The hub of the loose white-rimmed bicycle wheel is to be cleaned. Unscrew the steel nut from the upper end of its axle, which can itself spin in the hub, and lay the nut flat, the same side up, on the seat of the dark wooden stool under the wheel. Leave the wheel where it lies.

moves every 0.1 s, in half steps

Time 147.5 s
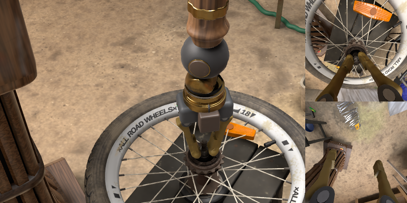C544 R397628290500600500413500451100e369518340 L513675398500600500599500514014e507544405

L500500504500462500500
L500500504500424500500
L500500504500394500500
L500500504500372500500
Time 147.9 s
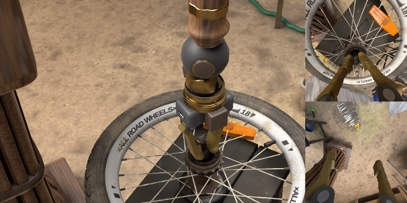C544 R397628290500600500413500451100e369518340 L513675398500600500582499557014e507544406

L499500506500366500500
L497500506500364500500
L497500508500364500500
L495502509500364500500
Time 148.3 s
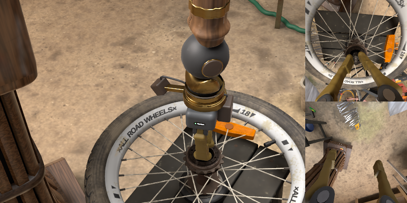C544 R397628290500600500413500451100e369518340 L513675398500600501514499599014e508544407

L495502511500366500500
L492504513502366500500
L493504511502366502500e458516430
L491504509502364500500e429520392
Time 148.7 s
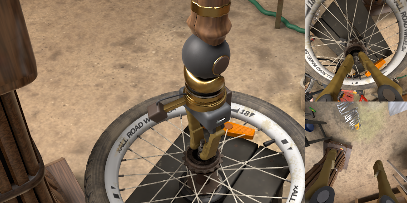C544 R397628290500600500413500451100e369518340 L512675398498600501438498578014e509544408

L493504509502372498500e423522388
L493504509500408496500e433524405
L490504513500452496512
R500498504
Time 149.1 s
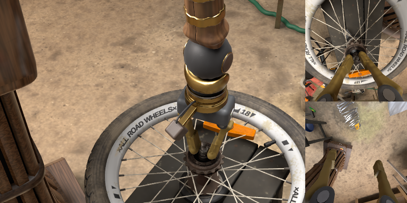C544 R397629290500600500413500451100e369518340 L513675398499600501408498538024e500545396

hold
hold
L489504511500500500500
L488504513e519512512
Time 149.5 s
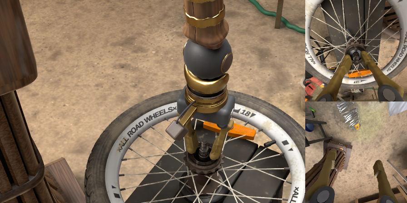C544 R397629290500600500413500451100e369518340 L513675398498600502408498538026e500545396

Le536510535
L493504511498500498500
L495504509498504498500
L497502510498542498500
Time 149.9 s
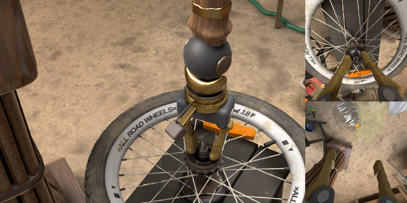C544 R398628290500600500413500451100e369518340 L513675398499600501408498538026e508544407

L497500508498586498500
L497500508498622498500
L497500508498636500500
L498500504500638500500
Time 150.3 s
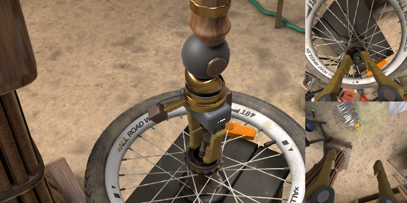C544 R397629290500600501413500451100e369518340 L513675398500600500456500590026e509544408

L499500506500638500500
L499500506500638500500
L499500506500638500500
L500500504500638500500
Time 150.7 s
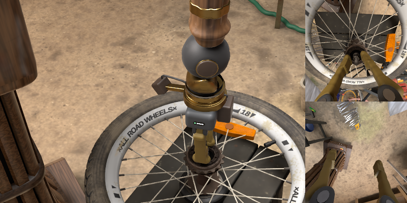C544 R397629290500600500413500451100e369518340 L513675398500600500537500593026e508544406

L500500504500638500500
L500498504500638500500
L500498504500638500500
L500498502500638500500
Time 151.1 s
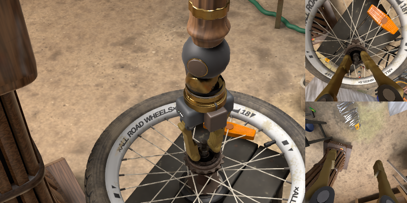C544 R397629290500600500413500451100e369518340 L513675398499600500594500535026e507544405

L500498502500638500500
L500498502498638500500
L500498502498638500500
L500500502498638500500
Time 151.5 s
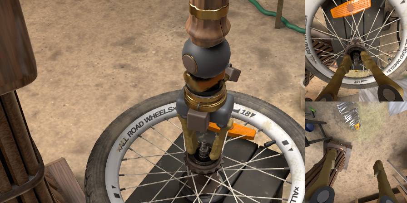C544 R397629290500600500413500451100e369518340 L513675398499600500589500454026e506544405

L500500502500638498500
L500500502500638498500
L498498502500632500500
L498498502500596500500
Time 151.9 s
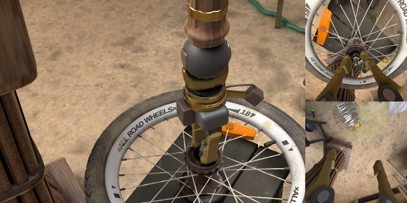C544 R397629290500600500413500451100e369518340 L513675398500600500527500404026e505544403

L498498502500552500500
hold
L496500503500504500500
hold
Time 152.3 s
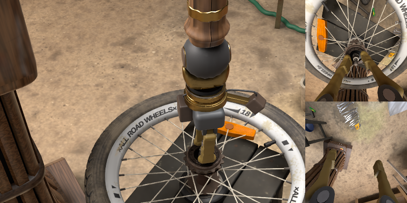C544 R397629290500600500413500451100e369518340 L513675398500600500513500401026e505544403

L498500504500500500474
hold
L498500502
hold
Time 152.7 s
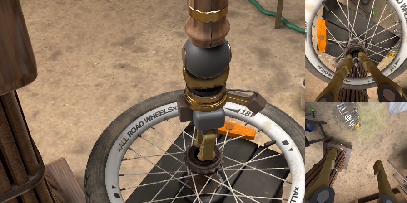C544 R398629290500600500413500451100e369518340 L513675398500600501513501401014e505544403

hold
hold
hold
hold
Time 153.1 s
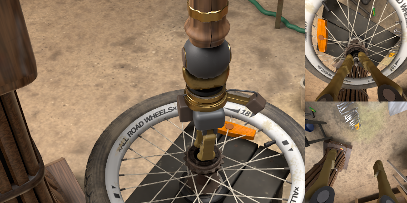C544 R397629290500600500413500451100e369518340 L513675398500600501514501401014e505544403

hold
hold
L496500501
hold
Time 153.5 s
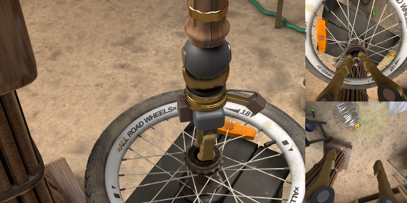C544 R397629290500600500413500451100e369518340 L513675398500600501514501401014e505544403

hold
L496500501498454500500
L496500501498408500500
L496500501498372500500
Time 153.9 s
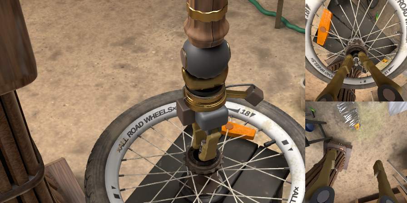C544 R397629290500600500413500451100e369518340 L513675398500600500544500410014e505544403

L498500502500364500500
L498500502500362500500
L500500502500362500500
L498500502498362500500
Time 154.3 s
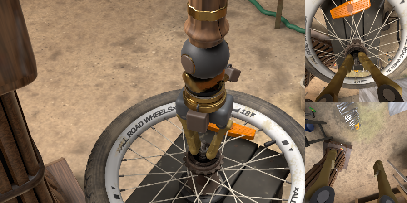C544 R397629290500600500413500451100e369518340 L513675398500600500596500473014e506544404

L498500504498362500500
L498500504500362500500
L500500502500362500500
L500502502500362500500
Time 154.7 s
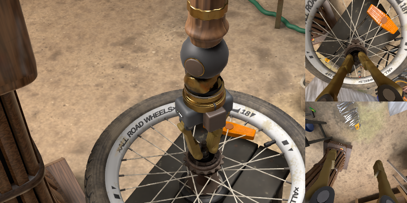C544 R397629290500600500413500451100e369518340 L512675398500600500585500553014e506544405

L500502502500362500500
L500502504498362500500
L500502504498362500500
L500502504500362500500
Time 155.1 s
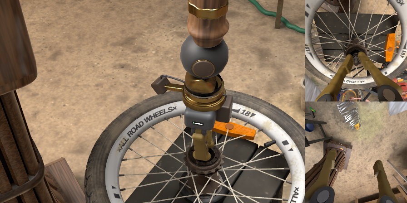C544 R397629290500600500413500451100e369518340 L512675398500600500518500598014e507544406

L500502504500362500500
L499502506500360500500
L497502508500360500500
L497504512500360500500
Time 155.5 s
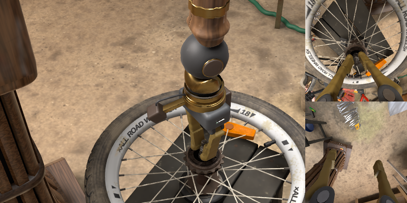C544 R397629290500600500413500451100e369518340 L512675398500600500438500579014e508544407

L495504511500370500500
L495504511500408500500
L495504509500450500512
hold
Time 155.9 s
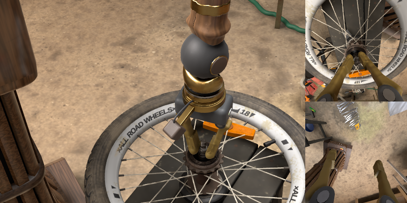C544 R397629290500600500413500451100e369518340 L512675398500600500407500538017e510544410

hold
hold
L497502512502510500500
L497502510500548500500
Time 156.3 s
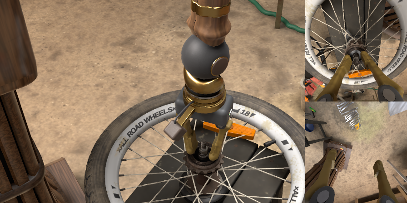C544 R398628290500600500413500451100e369518340 L512676398500600501408499540026e510544409

L499500508500592500500
L497500506498624500500
L500498504500636500500
L500498504500638500500
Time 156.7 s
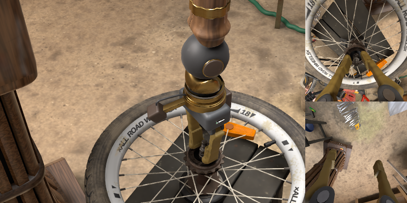C544 R397629290500600500413500451100e369518340 L512675398500600500458500591026e508544408

L500498504500638500500
L500500504500638500500
L500500504500638500500
L500500504500638500500
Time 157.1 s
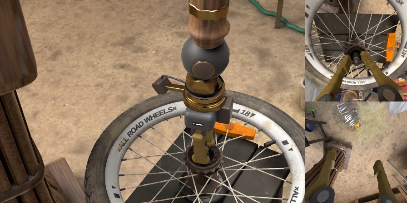C544 R397629290500600500413500451100e369518340 L512676398500600500539500592026e507544406

L500498504498638500500
L500498502498638500500
L500498502498636500500
L500498502500636498500
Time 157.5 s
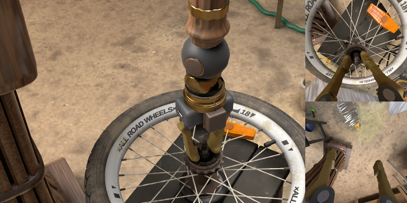C544 R397629290500600500413500451100e369518340 L512675398500600500594500533026e507544405

L500500502500638498500
L500500502500638500500
L500500502500638500500
L500498502500638500500
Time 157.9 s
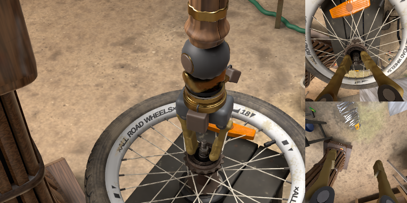C544 R398629290500600500413500451100e369518340 L513676398500600500588500452026e506544404

L500498502500638500500
L498498502500638500500
L500498502500630500500
L498500504500592500500
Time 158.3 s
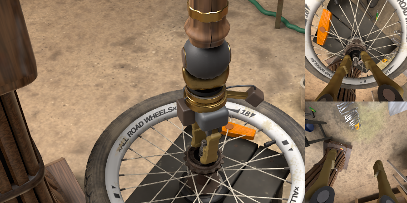C544 R397629290500600500413500451100e369518340 L513675398500600500526500404026e505544403

L498500504500550500500
hold
L496500501
hold
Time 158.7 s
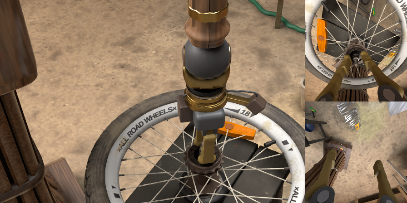C544 R397629290500600500413500451100e369518340 L513675398500600501513501401026e505544403

L496500501498498500474
hold
hold
hold
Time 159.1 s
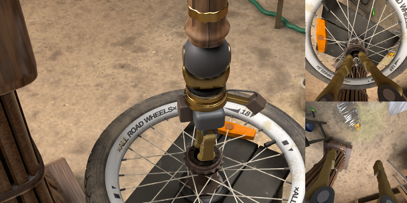C544 R397629290500600500413500451100e369518340 L513675398500600500514500401014e505544402

hold
hold
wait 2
L496498503500454500500
L496498503500408500500
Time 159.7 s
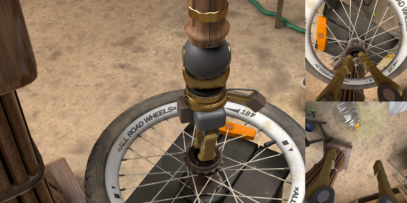C544 R398629290500600500413500451100e369518340 L513675398500600500527500404014e505544402

L496498503500372500500
L496498501500364500500
L498498502500362500500
L498498502500362500500
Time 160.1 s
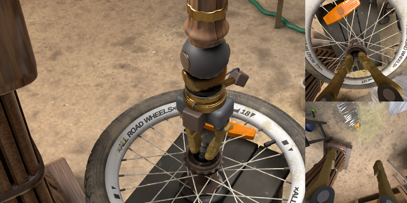C544 R398629290500600500413500451100e369518340 L513675398500600500589500454014e505544403

L498498502500362500500
L498498504500362500500
L498498504498362500500
L498498504498362500500
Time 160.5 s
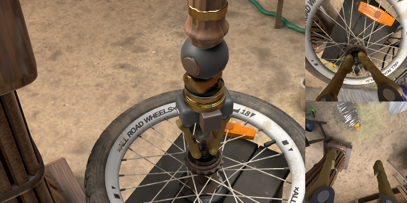C544 R398629290500600500413500451100e369518340 L513675398500600500594499535014e506544404

L500498502498362500500
L500498502500362500500
L500498502500362500500
L500498502500362500500
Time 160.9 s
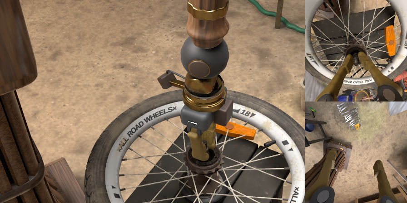C544 R397629290500600500413500451100e369518340 L512675398500600501537499593014e507544405

L500498504498362500500
L500498504498362500500
L497498506500362500500
L497500508500362500500
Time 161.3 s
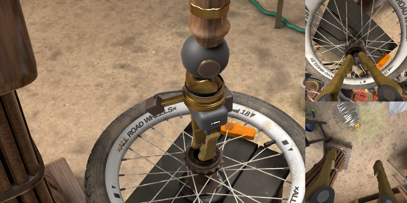C544 R398629290500600500413500451100e369518340 L512675398500600500456500590014e508544407

L497500510502362500500
L495500511502368500500
L495502511502406500500
L495502509500450500512
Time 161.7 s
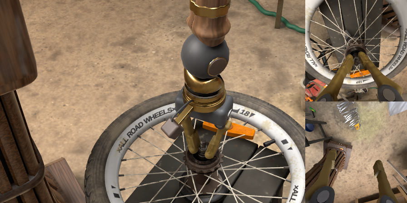C544 R397629290500600500413500451100e369518340 L512675398499600501409499540014e509544408

hold
hold
hold
L497500508500508500500
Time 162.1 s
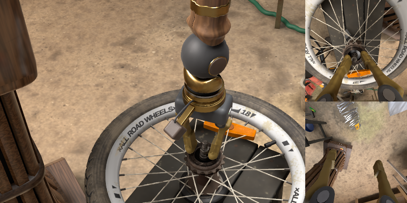C544 R397629290500600500413500451100e369518340 L512675399499600500407499537026e509544409

L499500506500548498500
L499498506500592498500
L500498504500624498500
L500498504500636500500
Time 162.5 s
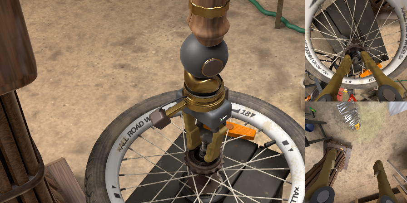C544 R397629290500600500413500451100e369518340 L512675398500600500439500579026e508544408

L502500502500638500500
L502500502500638500500
L500498504500638500500
L500498504500638500500
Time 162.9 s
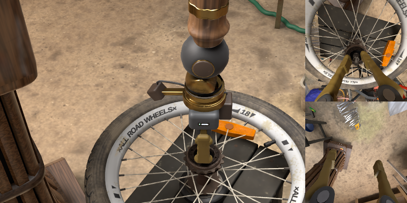C544 R397629290500600500413500451100e369518340 L512675398500600500519500598026e507544406

L500498504500638500500
L500498502500638500500
L500498502500638500500
L500500502500638500500
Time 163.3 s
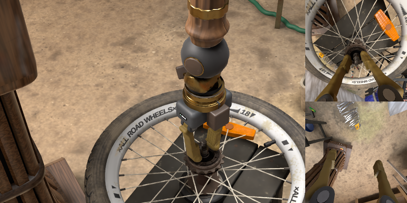C544 R397629290500600500413500451100e369518340 L512675398500600500585500552026e506544405

L500500504500638500500
L500500502500638500500
L500498502500638500500
L500498502500638500500
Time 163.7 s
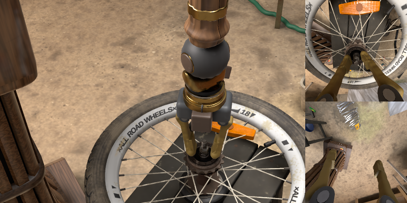C544 R397629290500600500413500451100e369518340 L512675398500600500596500471026e506544404

L500498502500638500500
L500498502498638500500
L498498502498638500500
L498500504500630500500
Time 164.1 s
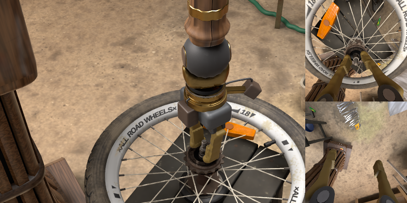C544 R398629290500600500413500451100e369518340 L513675398500600500543500410026e505544403

L496500503500592500500
L496500501500550500500
L496500501
hold
